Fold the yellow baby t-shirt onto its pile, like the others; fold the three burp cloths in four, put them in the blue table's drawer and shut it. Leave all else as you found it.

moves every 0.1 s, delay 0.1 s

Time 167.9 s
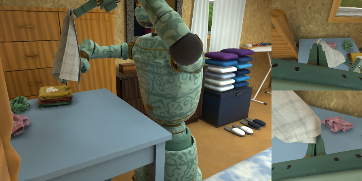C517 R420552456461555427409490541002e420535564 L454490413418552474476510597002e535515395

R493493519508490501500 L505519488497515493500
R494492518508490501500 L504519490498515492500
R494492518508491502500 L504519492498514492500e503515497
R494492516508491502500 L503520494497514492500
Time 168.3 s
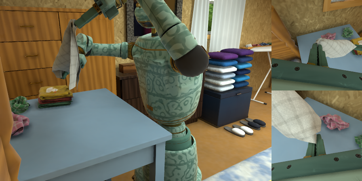C517 R417549465470563429405483525002e420529574 L456499408421561492501515599002e538523392

R495492515508490502500 L502520495497514493500
R496492514508491502500 L501519497496514493500
R497492513508492503500 L501519499494514493500
R497491512509492504500 L501520500492513492500
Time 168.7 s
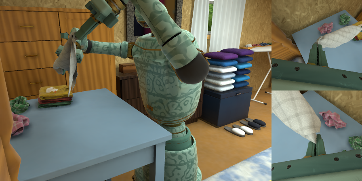C517 R415546470477569432403479512002e420526577 L456507406426567503520518596002e538527392

R497491512510492505500 L501520500491511492500
R497490512510492505500 L501520500491511493500
R497490512510493505500 L501520500490512493500
R498489511510493505500 L501521500490512493500
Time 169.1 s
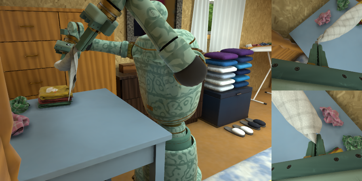C517 R413542476480577440404472496002e421520577 L457516406436576506541527587002e537529392

R498489510510492505500 L501520499490511493500
R499488510509492506500 L502520499490511493500
R499488509509493506500 L502521499490512493500
R500489508509494505500 L502519500491511494500
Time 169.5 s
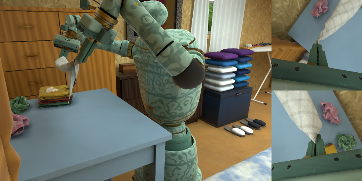C517 R412537480479583449408466481002e422514576 L457525405445583505558534574002e536531392

R500490507508494504500 L502517500492509495500e496508501
R501491505506495503500 L502513499494507496500
R501493504505496502500 L501509500495505497500
L501504500497503498500
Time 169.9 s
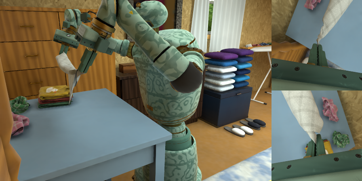C517 R412534483478587456412463471002e423510574 L457532405451587503569536563002e535534392

R500499501501500501500
R500500500
hold
hold
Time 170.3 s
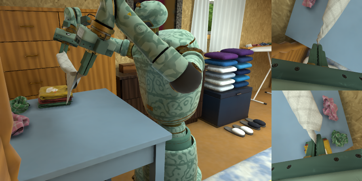C517 R412533483478588457412463470002e423510574 L457533405453588502570537561002e534534392

L500499501
hold
hold
hold
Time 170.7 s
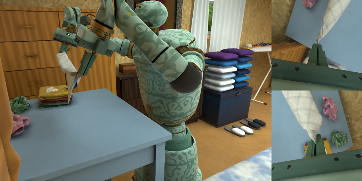C517 R412533483478588457412463470002e423510574 L457533405453588502570537561002e534534393

hold
hold
hold
hold
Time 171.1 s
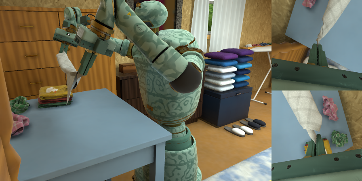C517 R412533483478588457412463470002e423510574 L457533405453588502570537561002e534534393

hold
hold
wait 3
R509505503501499499500 L509506503501500499500
R518513506502499497500 L517513505502500498500
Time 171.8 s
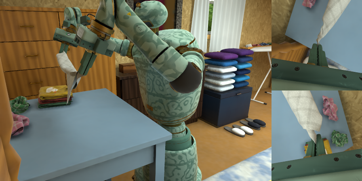C517 R413534483478588458412464469002e423510574 L458534405453588502571536561002e535534392

R524521507503500496500 L524521506503500496500
R525525507503500495500 L524526506503501494500
R520527504503500494500 L519529504504501494500
R513527500504500493500 L512529500504500494500
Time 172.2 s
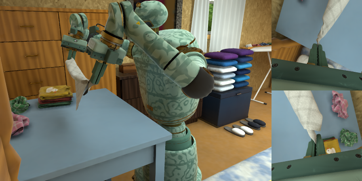C517 R422543485483590461410469468002e423512576 L466542408458591505573530562002e543537390

R501526494504500494500 L501527494503500494500
R491525488503499495500 L491525489503500495500e490515504
R481525484502500495500 L481524485502500495500
R477523482502500495500 L476524483502500496500
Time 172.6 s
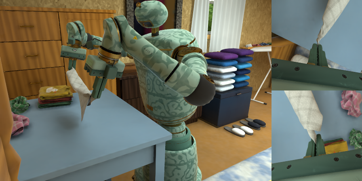C517 R419555481492594466408480466002e421518570 L464555404466593510575520563002e542544391

R476524483502500496500 L476525483502500496500
R479524484502500497500 L478525484502500496500
R481524485502500497500 L480525486501500496500
R482524486502500497500 L481526487501500497500
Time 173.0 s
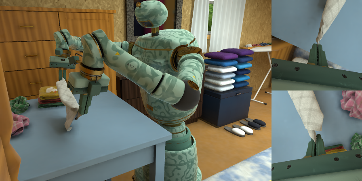C517 R410565474498595469407487465002e421525561 L455566397472595514576513564002e532548395

R482524487501500497500 L482527488501500497500
R483525487501500497500 L483528489501500497500
R484526488 L484529491
R486527490 L485529492
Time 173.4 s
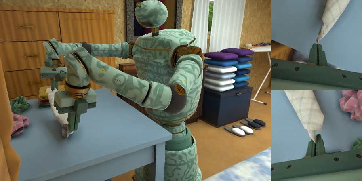C517 R403576469502596471407492465002e422532553 L447578392476596516577508564002e525553399

R489525491 L487528493
R491522492 L489525494
R493517494 L492521496e492512508
R495513496500500500500 L494515497
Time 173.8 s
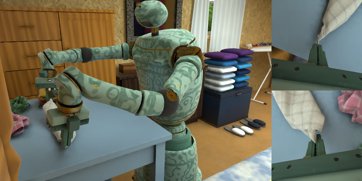C517 R399585466502596471407492465002e423536549 L443588389477596516577508564002e522557402

R497506499 L497507499
hold
L501499500
hold
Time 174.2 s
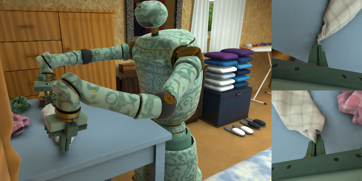C517 R398588465502596471407491465002e424539548 L442591389476596516577509564002e520559404

R501499500 L501498500
R502492502 L503491501
R505484503 L505482503
R509476506500501500500 L510473505
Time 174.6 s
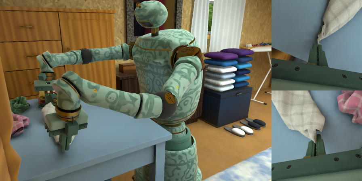C517 R398586465502596471407491465002e424538548 L443589389476596516576509564002e520559403

R512473509 L514470507
R516474512e496482515 L518471509501499499500
R518478513 L519475511
R521483514 L521481512
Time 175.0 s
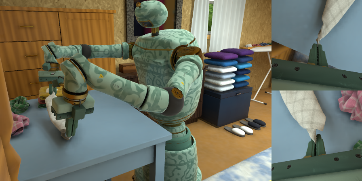C517 R405575470501596471406491466002e422531555 L449576393476596515576509565002e527553398

R523489515 L524487513
R526492516 L527492515
R529495518 L530494517
R530497519 L531497518
